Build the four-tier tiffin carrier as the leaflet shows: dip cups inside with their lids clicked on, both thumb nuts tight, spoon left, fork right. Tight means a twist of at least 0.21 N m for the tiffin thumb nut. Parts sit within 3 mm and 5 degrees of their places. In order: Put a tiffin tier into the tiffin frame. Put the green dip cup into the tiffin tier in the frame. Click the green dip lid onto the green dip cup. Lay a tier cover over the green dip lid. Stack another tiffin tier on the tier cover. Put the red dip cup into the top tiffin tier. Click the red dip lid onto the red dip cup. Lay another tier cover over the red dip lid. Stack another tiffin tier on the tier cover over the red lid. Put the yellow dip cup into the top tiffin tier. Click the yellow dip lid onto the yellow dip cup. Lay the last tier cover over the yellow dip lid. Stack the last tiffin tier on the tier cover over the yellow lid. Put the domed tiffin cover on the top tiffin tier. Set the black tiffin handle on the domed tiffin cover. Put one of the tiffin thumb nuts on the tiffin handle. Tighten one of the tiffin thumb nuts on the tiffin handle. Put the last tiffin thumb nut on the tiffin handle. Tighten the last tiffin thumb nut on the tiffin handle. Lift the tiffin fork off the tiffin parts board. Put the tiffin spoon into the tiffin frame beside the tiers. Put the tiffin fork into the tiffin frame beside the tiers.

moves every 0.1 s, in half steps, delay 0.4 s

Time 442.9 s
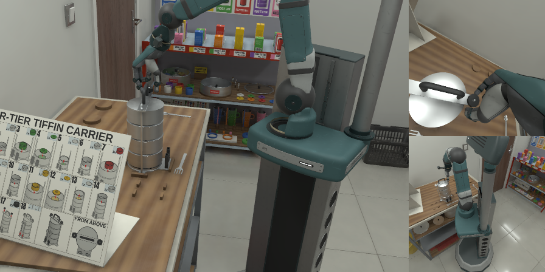C527 R459620569522596483412527539021t515521624i515572625m507543574e553525548

hold
hold
Rt500504500i500501500
R500500500t500499500i500499500
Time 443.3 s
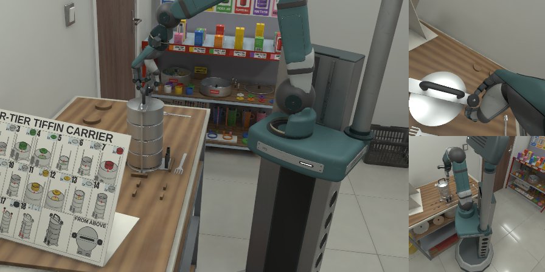C527 R459620569524596483412529538021t515521624i515572625m507543574e551526548

Rt501507498i501492498m500500499
Rt502518495i503480495m500500497
Rt503530489i504471489
Rt503530488i504473489m500500497
Rt504532488i505473489m500500497
Rm500500497
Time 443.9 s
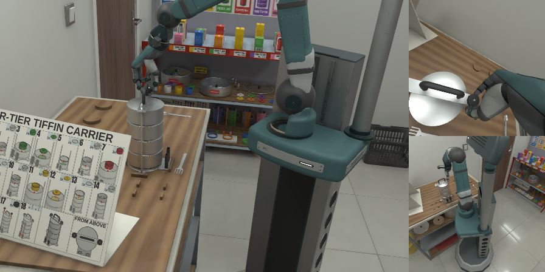C527 R459620569524596483412529538014t515526624i515568625m507543574e551526548

Rt506532487i503475489m500500497
Rm500500497
hold
Rm500500497
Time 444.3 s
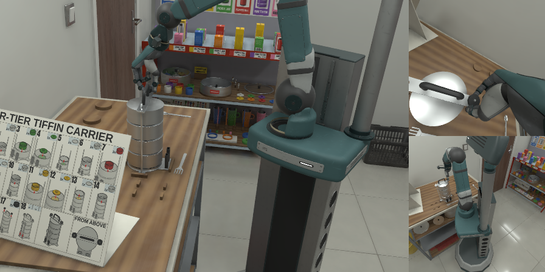C527 R459620568524596483412528538009t514528624i517562624m507543570e551526548

Rt505525491i503481493
Rt502509498i501493498m500500501
Rt500499500i500501500
Rt500497500i500503500
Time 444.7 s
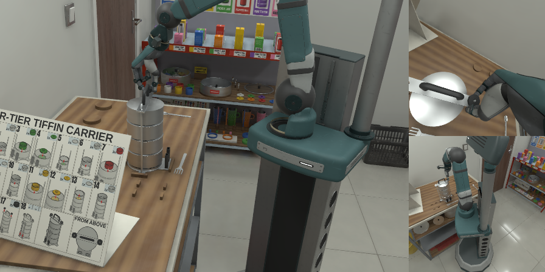C527 R459620568523596483412528538009t513528624i516562624m507543566e551526548

Rt500496500i500504500
hold
hold
Rt501497500m500500502
